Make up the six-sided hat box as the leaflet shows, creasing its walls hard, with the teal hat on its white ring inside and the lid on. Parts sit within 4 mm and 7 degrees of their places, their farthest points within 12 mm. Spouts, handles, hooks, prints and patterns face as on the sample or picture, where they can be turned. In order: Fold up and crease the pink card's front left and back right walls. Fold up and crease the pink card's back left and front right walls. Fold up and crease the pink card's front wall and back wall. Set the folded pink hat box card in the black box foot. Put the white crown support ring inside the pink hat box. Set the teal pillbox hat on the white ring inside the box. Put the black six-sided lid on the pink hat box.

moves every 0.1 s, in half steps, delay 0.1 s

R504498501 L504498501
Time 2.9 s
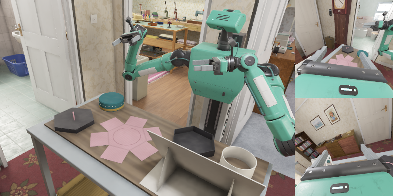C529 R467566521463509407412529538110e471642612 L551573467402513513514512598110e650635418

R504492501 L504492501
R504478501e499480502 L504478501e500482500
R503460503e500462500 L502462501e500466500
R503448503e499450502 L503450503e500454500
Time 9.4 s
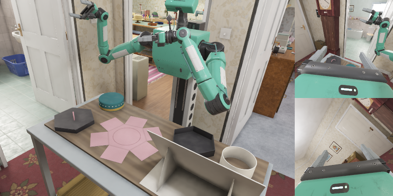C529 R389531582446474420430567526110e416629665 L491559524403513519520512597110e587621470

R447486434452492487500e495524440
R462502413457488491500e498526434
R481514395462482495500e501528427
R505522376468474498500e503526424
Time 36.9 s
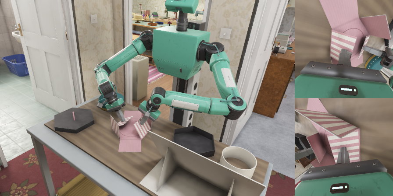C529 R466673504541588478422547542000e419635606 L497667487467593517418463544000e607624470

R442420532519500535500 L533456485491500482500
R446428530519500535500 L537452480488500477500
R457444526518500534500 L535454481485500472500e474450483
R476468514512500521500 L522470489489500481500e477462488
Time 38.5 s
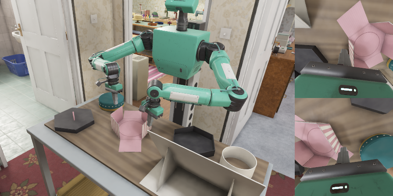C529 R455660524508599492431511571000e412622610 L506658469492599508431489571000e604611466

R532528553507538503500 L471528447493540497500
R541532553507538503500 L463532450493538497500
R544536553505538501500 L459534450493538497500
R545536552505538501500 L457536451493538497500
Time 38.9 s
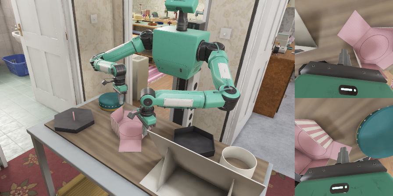C529 R464667536503600494456506590000e413628616 L498666456497600505456494590000e592611466

R544538550507538503500 L458536453493538500500
R545538548507536503500 L457536456493536500500
R544538542505534501500 L459538459495534499500
R539540535504530500500 L462538467495530499500
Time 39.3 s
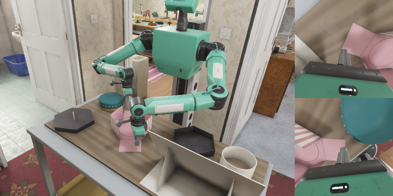C529 R471674545501600498478502598000e415633618 L490673447499600502478498598000e583612468

R535542523503524501500 L469540479496524500500
R532540514503518501500 L473540490498518501500
R524534502502512499500 L481534500498512501500
R517526494500508500500 L486526508498510501500
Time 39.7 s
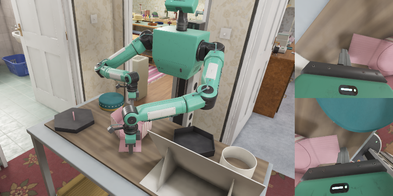C529 R478683549500600500494500600000e419640619 L483682443500600501494499600000e573614471

R510514489 L491514512
R507504489500502500500 L497502514
R506498487 L500498512
R504490488 L501490506
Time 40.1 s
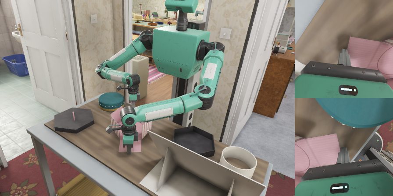C529 R480685548500600501497499600000e421642618 L481684446500600500498500600000e570615473

R502476492 L501474506
R502460492 L501460513
R502452487e487472475 L501452518
R502452485e480456467 L501452521
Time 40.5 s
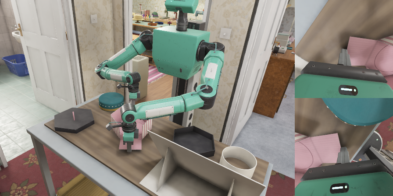C529 R480679546500600501497499600000e420640614 L482677446500600499497501600000e572612471

R500460484e484462473 L500460519
R500474488497500499500 L499476514
R500498500496500500500 L500498504504500500500
R499518510493500500500 L501520495507500500500
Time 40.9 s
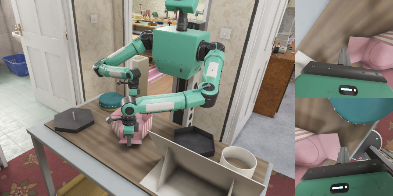C529 R480673544500600500498500600000e418635610 L482672448500600500497500600000e573610470

R500536519493500500500 L502536485507500500500
R501542521493498500500 L501542483507500500500
R500540516 L502540485
R500532512496500500500 L502532492503500501500
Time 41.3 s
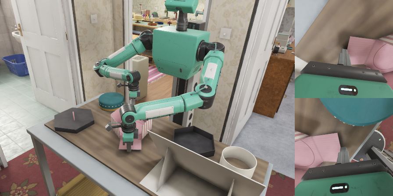C529 R480681547500600496497504600000e418638617 L481680445500600505497495600000e570613472

R501522506 L502520496
R502514503 L502512499
hold
L503506501
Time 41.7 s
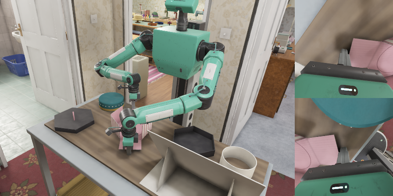C529 R480685548500600494498506600000e418639620 L482684444499600505497495600000e569615473

hold
hold
R504500491497500499500 L502502508504500500500
R504494484493500500500 L504496514509500499500
R504494484488500500500 L504486519516500500500
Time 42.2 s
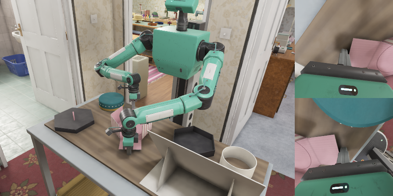C529 R480684547500600492498508600000e418640619 L482684445499600508497492600000e569615473

R503494493486500499500 L502472520523500500500
L500450528531500500500
L499436540535500500500
L501438553538502501500
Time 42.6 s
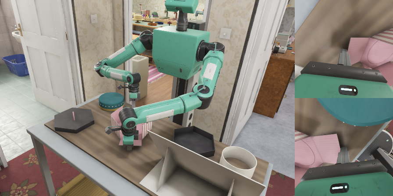C529 R480684546500599486498514599000e418640622 L482675450499596527497473596000e567614473

L501448564540500501500
L500466574540500501500
L499484580538500501500
L500504582525500499500
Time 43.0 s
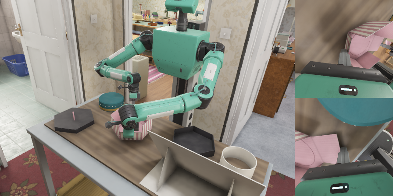C529 R480684546500599486498514599000e418640621 L481668464498585553498447585000e567616474

L501516579512500500500
L502528573
L502536569
L502548557
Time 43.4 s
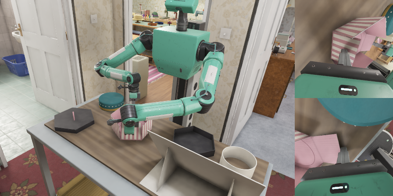C529 R480684546500599486498514599000e418640621 L481672478498582557498443582000e571621475

L501552544
R501492497493500500500 L500544528
R502480492486500499500 L501532518
R501454478477500500500 L502518511
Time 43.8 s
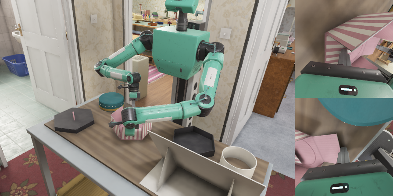C529 R480683545501599483498517598000e418640622 L481681485498582557498443582000e572627477

R501434460469500500500
R502430429462500499500e494486482
R503442407460500499500e501494471
R504472393460500499500e511512472
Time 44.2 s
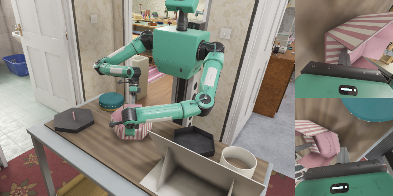C529 R481669532501591458498542591000e416637620 L481681485498582557498443582000e572628477

R504504390462500499500e522528475 L501514506
R503534400476500498500e528532469 L502504503
R504552416490500499500e530530464 L503492501
R501556439e525524468 L501478495495500499500
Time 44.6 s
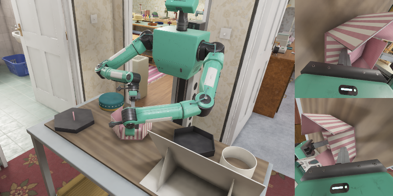C529 R481675512502582443498557582000e422643614 L481680485499582557498443582000e572627477

R502548461e519520481 L502464487488500500500
R503536482e514514492 L503464486488500500500
R504526491 L503476489493500500500
R502516496 L501484490496500500500
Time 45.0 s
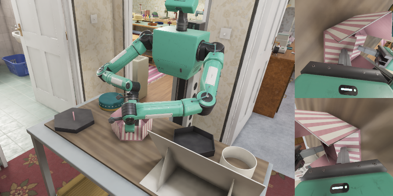C529 R481682506502582442498558582000e425646611 L481674483499586551498449586000e573623475

L500486488496500500500
L502488487493500500500
R500510500 L502486487493500500500
R500494504505500501500 L501482486491500501500
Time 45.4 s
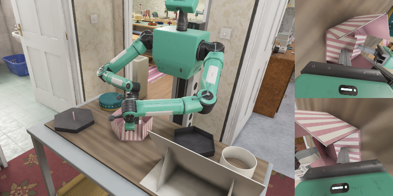C529 R481682506502581442498558581000e425646611 L481672480499588548498452588000e573621474

R500474512510500501500 L502478485487500501500
R500448528521500499500 L503474482481500500500
R502428546531500500500e480452463 L503468482481500500500
R501418560536500502500e476444461 L503460475481500500500
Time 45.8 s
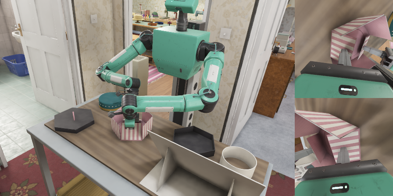C529 R481675509502587451498549587000e423643609 L481668477499592539498461592000e574618472

R499418568540500501500 L504458467481500500500
R500430566543500502500 L502454461474500499500
R500444551539500502500 L501454462467500499500
R500468531524498502500 L502468476477500500500
